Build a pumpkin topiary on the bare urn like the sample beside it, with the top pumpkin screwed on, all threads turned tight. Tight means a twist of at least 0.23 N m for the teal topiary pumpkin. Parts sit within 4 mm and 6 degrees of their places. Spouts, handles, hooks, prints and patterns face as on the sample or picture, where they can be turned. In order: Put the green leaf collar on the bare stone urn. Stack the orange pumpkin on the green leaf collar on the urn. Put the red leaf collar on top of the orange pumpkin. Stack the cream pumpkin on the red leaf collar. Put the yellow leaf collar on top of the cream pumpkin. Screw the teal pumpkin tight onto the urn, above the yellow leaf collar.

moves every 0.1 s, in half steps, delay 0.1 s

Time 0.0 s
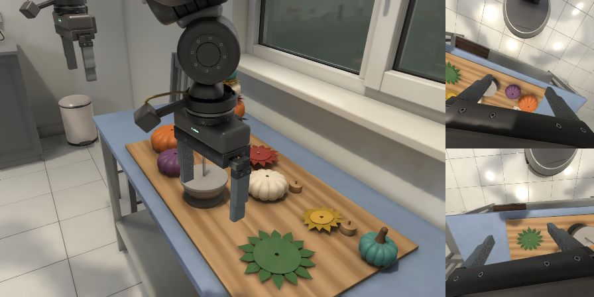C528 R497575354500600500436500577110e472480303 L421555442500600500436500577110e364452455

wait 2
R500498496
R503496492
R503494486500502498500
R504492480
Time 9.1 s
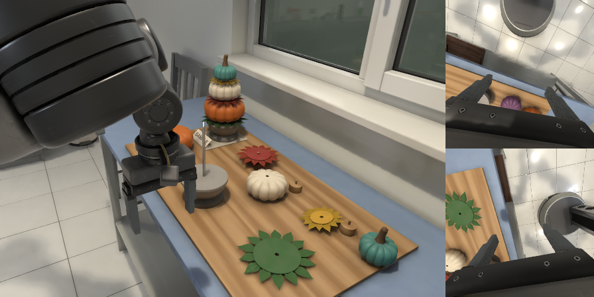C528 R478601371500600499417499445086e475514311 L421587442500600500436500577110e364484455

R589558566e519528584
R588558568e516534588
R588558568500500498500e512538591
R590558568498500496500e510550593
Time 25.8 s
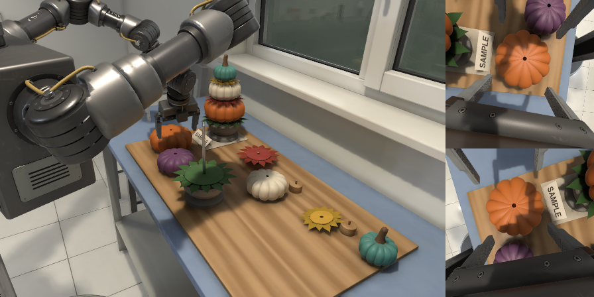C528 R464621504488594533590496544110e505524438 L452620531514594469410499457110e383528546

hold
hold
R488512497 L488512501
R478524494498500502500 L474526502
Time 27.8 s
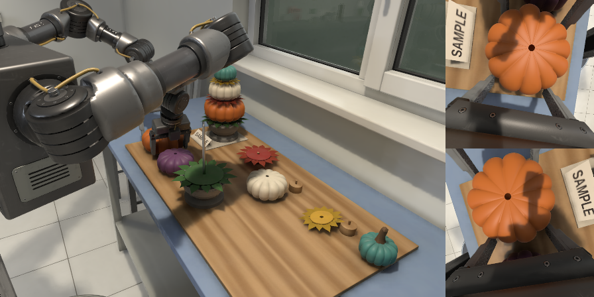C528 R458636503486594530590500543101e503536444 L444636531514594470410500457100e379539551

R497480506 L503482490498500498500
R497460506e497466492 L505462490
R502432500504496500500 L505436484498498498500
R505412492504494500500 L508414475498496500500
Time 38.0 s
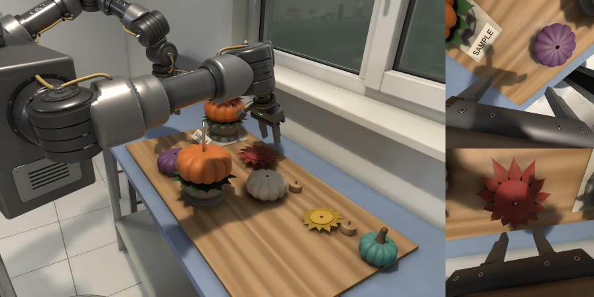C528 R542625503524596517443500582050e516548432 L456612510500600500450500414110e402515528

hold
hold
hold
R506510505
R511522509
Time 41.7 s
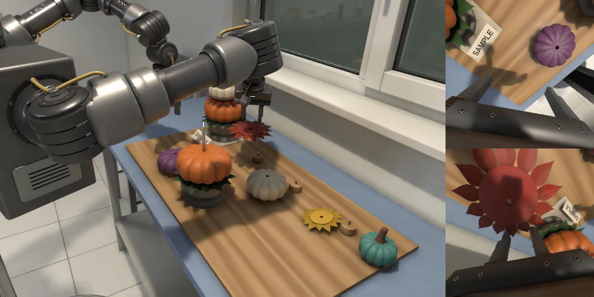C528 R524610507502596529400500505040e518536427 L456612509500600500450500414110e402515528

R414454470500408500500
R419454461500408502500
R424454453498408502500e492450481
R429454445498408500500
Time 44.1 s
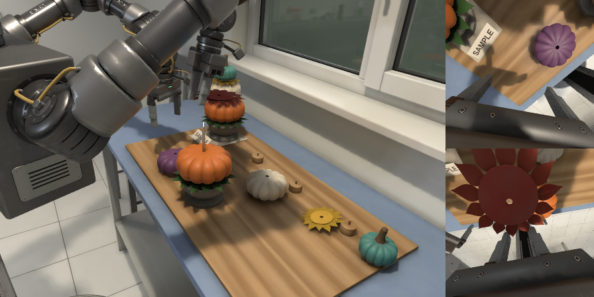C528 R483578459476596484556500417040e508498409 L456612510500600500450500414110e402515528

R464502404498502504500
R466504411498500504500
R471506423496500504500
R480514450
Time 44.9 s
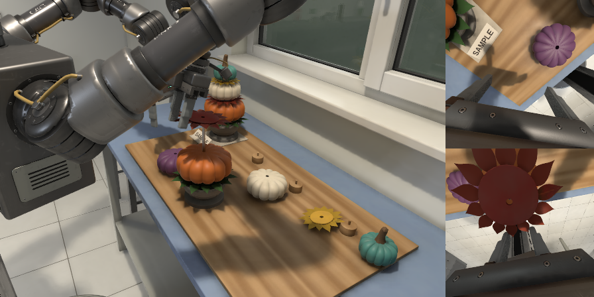C528 R475583436473595482555499417040e518503389 L456612510500600500450500414110e402515528

R500518500
R498512500
hold
R500500500
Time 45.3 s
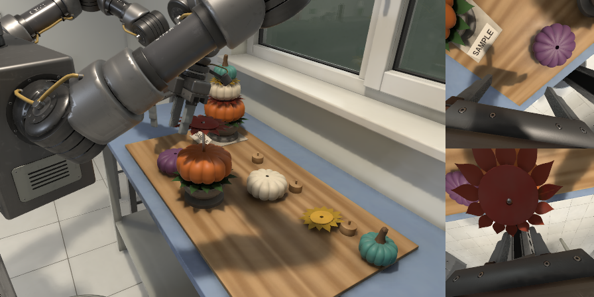C528 R475586436473595482555500417040e518504390 L456612510500600500450500414110e402515528

hold
hold
R500508500
R500516500
R500526498
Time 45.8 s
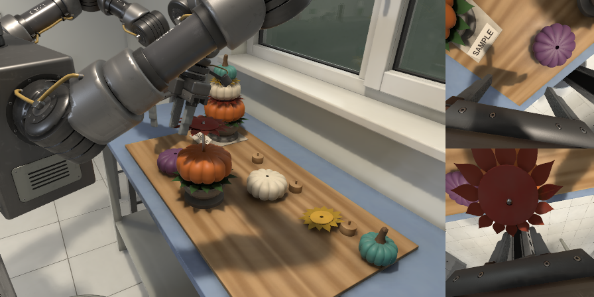C528 R475587436473595482555500417040e519504390 L456612509500600500450500414110e402515528

R500530498
R500534500
R498534500
R498534500
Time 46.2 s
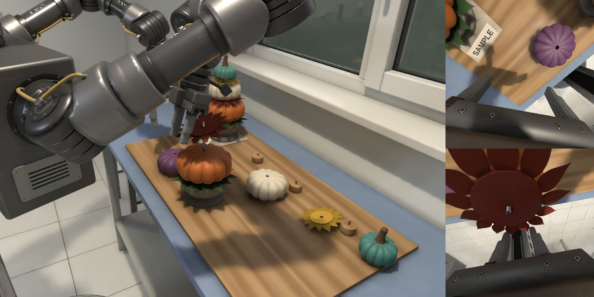C528 R475593436473595482555500417039e521508392 L456612510500600500450500414110e402515528

R500532500500500500497
R500532500
R500530500
R500526500500500500509e503510508
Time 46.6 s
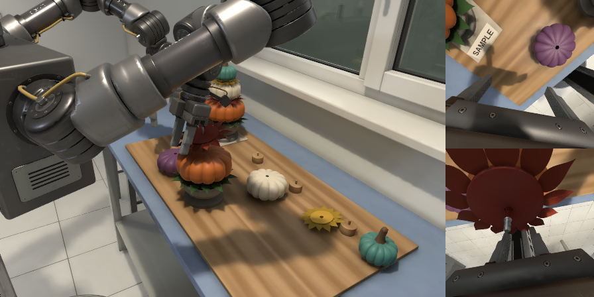C528 R475600436473594481555499417039e522512395 L456612510500600500450500414110e402515528

R500520500
R500512500
hold
hold
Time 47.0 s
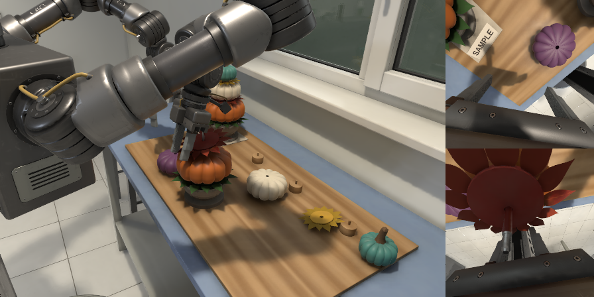C528 R475604436473594481555499417039e523514397 L456612510500600500450500414110e402515528

hold
hold
hold
R500500500500500500512
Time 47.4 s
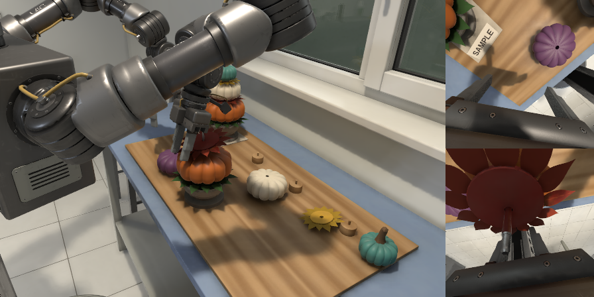C528 R475604436473594481555499417039e523515397 L456612510500600500450500414110e402515528

hold
hold
hold
hold
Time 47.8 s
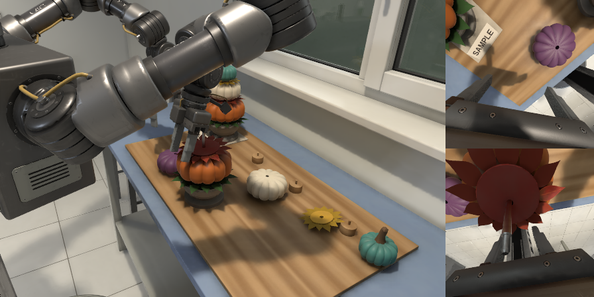C528 R475604436473594481555500417051e523515397 L456612510500600500450500414110e402515528

hold
R496484498500502500500
R496468496502506498500
R512454503502520496500
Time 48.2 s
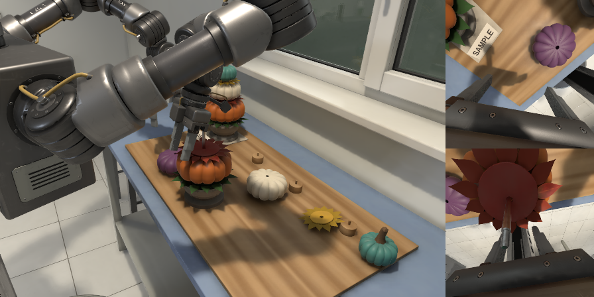C528 R475602435473594482554500416051e523514396 L456612510500600500450500414110e402515528

R533452513505538492512
R566464528505560488500
R595478539503578484530e504496452
R614486548502590482500e503498468
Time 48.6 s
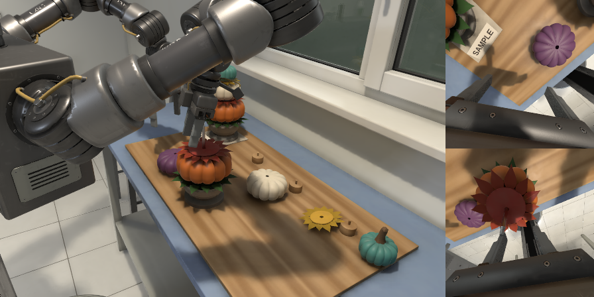C528 R484594439475597493525500403062e523511387 L456612509500600500450500414110e402515528

R622490551500596480529e501500488
R626494549496600480500e499500510
R626502547492600479515
R619524543490594481500
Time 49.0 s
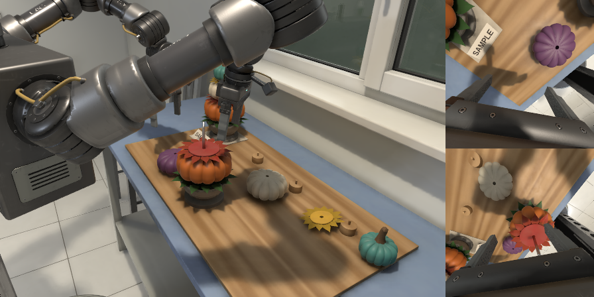C528 R509592449488599505457499409105e523511384 L456612509500600500450500414110e402515528

R605550537489582485500
R580582529491562489500
R553604519493542491500e516556548
R527610508497522494500e517558534
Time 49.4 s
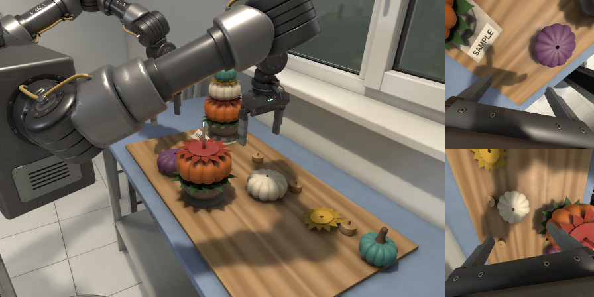C528 R528603456498600501418499443110e525516394 L456612510500600500450500414110e402515528

R510602503e516556522
R500578500
R498552500
R500526500
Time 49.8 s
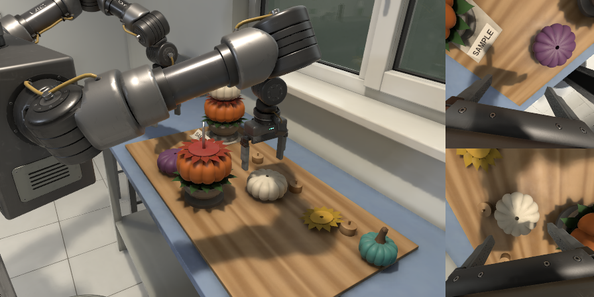C528 R530621456500600500414500448110e528527400 L456612510500600500450500414110e402515528

hold
hold
R498500500
hold
R498508504
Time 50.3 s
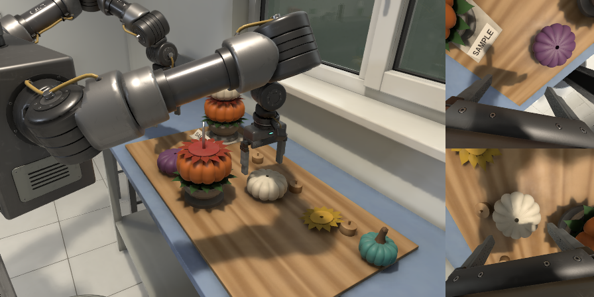C528 R530624456500600500414501448110e528530400 L456612510500600500450500414110e402515528

R497524508500502500500
R495540510
R495552512500502502500
R495558510
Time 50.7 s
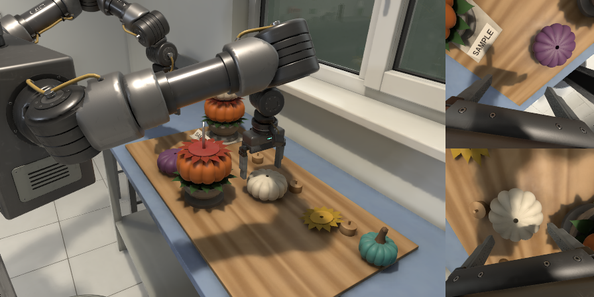C528 R530630458500600500414500449110e529533402 L456612510500600500450500414110e402515528

R498554504
R500540496
R505522490
R507508487
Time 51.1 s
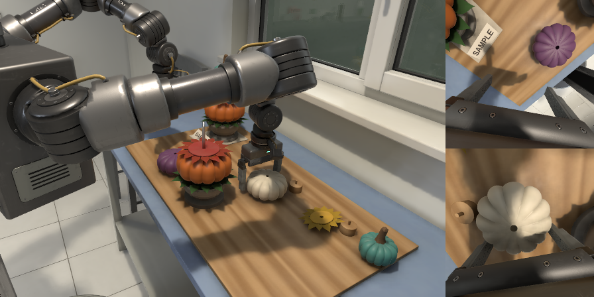C528 R529640458499600500414500449110e529540405 L456612510500600500450500414110e402515528

R509500485
R507498489e501492492
hold
hold
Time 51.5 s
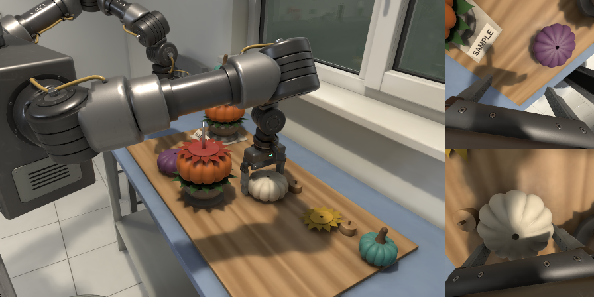C528 R531640456500600500414500449110e530540402 L456612509500600500450500414110e402515528

hold
R500498500500500500490
R500498500500500500492
hold
hold
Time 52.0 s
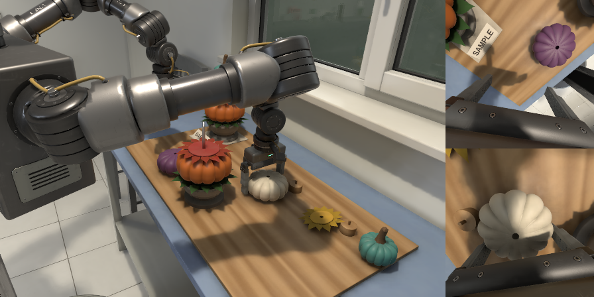C528 R531640456499600500414500449110e530540402 L456612510500600500450500414110e402515528

hold
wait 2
R498500500500500498490
hold
R500500500500500500500
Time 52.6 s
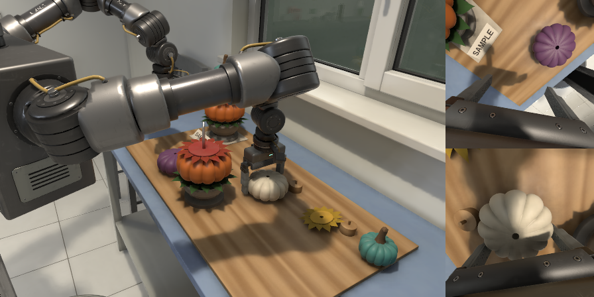C528 R531640456500600500414500449109e530539403 L456612510500600500450500414110e402515528

hold
hold
hold
R500482500
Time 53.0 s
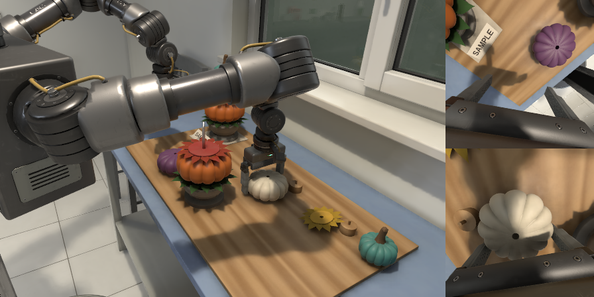C528 R531640456500600500414500449108e530540403 L456612510500600500450500414110e402515528

R500460500
R500428500
R498404498
R498386500e483426482
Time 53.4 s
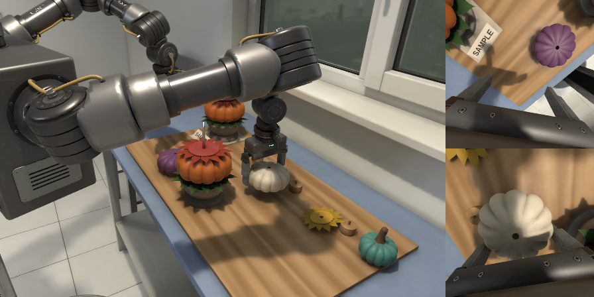C528 R531630456500600501414500449108e529535401 L456612510500600500450500414110e402515528

R500378500
R500374500
R496378500
R478392500e467428491
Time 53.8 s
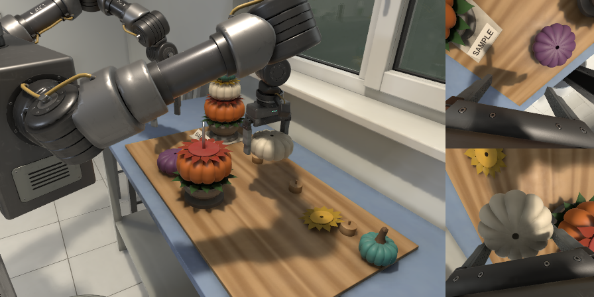C528 R531605456500600501414500449108e526520397 L456612510500600500450500414110e402515528

R460404500e460424494
R452408502e458428494
R456408500e454428494
R468426499e460440494
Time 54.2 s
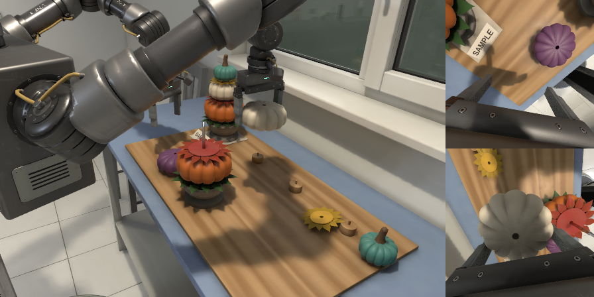C528 R523585456500600500414500449108e518506395 L456612510500600500450500414110e402515528

R480448500e472462498
R492474499e488484499
Re496496500
hold
